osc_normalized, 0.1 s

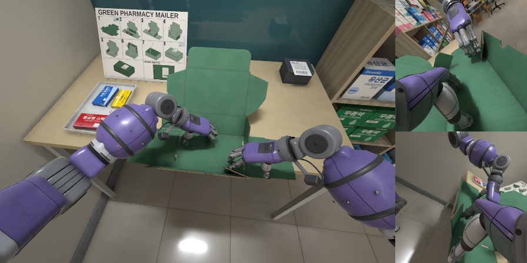R 394 -120 41, 1 4 -100, 20 98 4, 92, tips 15 -8 124, 21 97 127, 5 101 125, -12 102 122. L 495 45 17, 6 0 -100, -21 98 -1, 70, tips 16 -3 124, 21 -89 125, 4 -87 125, -13 -89 122. Base. Head 7 53. Camera 141 9 546, 60 7 -79, 12 -99 0

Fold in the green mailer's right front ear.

[0.028, -0.019, 0.087, 0.000, -0.001, -0.030, -0.93, 0.000, 0.000, 0.000, 0.000, 0.009, 0.001, 0.000, 0.000, 0.000, 0.000, 0.000, 0.000, 0.000, 0.000, 0.000, 0.000, 0.000, 0.000, -0.37, 0.000, 0.000, 0.000, 0.000, 0.000, 0.000, 0.000, 0.000, 0.000, 0.000, 0.000, 0.000, 0.000, 0.000, 0.000, 0.000, 0.000]
